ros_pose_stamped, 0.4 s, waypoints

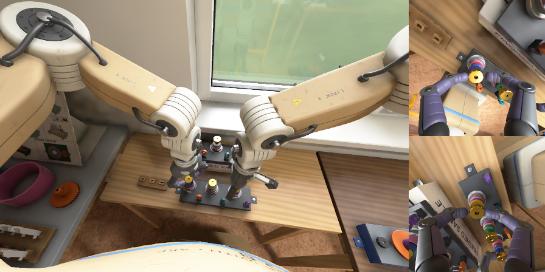R 304 -69 67, 1 0 -100, -89 46 0, 29, tips 0 -23 130, 0 22 130. L 305 85 67, 0 0 -100, 63 -78 0, 28, tips 0 22 129, 0 -22 130. Base. Camera 100 9 584, 61 8 -79, 12 -99 0
right_pose: {position: {x: 0.3041, y: -0.0690, z: 0.0674}, orientation: {x: -0.521, y: 0.853, z: -0.002, w: 0.002}}
right_gripper: {position: 0.0289}
right_thumb: {thumb_x: 0.0000, thumb_y: -0.0233, thumb_z: 0.1301}
right_index: {index_x: 0.0000, index_y: 0.0222, index_z: 0.1302}
left_pose: {position: {x: 0.3048, y: 0.0850, z: 0.0672}, orientation: {x: -0.942, y: -0.334, z: 0.001, w: 0.001}}
left_gripper: {position: 0.0282}
left_thumb: {thumb_x: 0.0000, thumb_y: 0.0225, thumb_z: 0.1290}
left_index: {index_x: 0.0000, index_y: -0.0223, index_z: 0.1305}
base: {forward: 0.0000, left: 0.0000, turn_left: 0.000}

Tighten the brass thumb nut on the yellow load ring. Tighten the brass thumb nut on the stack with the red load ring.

right_pose: {position: {x: 0.3032, y: -0.0696, z: 0.0677}, orientation: {x: -0.838, y: 0.545, z: -0.003, w: 0.000}}
right_thumb: {thumb_x: 0.0000, thumb_y: -0.0232, thumb_z: 0.1302}
right_index: {index_x: 0.0000, index_y: 0.0227, index_z: 0.1301}
left_pose: {position: {x: 0.3047, y: 0.0863, z: 0.0680}, orientation: {x: -0.706, y: -0.708, z: -0.001, w: 0.001}}
left_gripper: {position: 0.0279}
left_thumb: {thumb_x: 0.0000, thumb_y: 0.0225, thumb_z: 0.1298}
left_index: {index_x: 0.0000, index_y: -0.0226, index_z: 0.1304}
base: {forward: -0.0001, left: 0.0001, turn_left: 0.000}
